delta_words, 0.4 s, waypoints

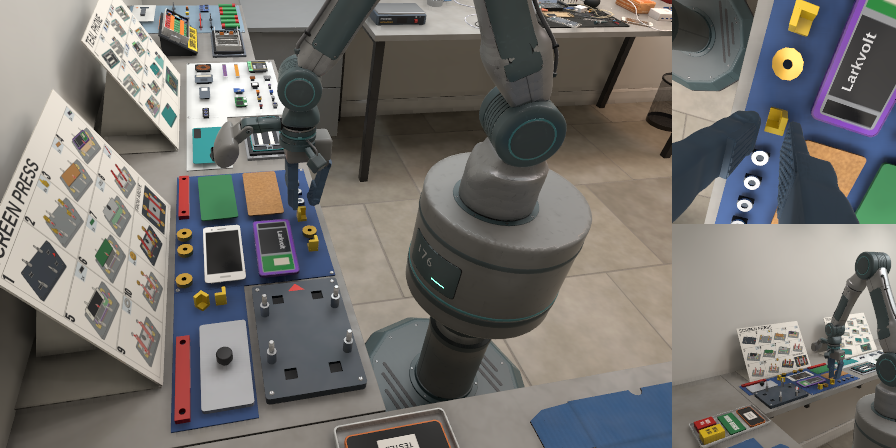R -38 614 802, 0 100 0, -97 0 -24, 22. Base. Camera 657, 4 64 77, 100 -6 0

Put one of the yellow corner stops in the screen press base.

R down 23 tipaway 0 B500500500
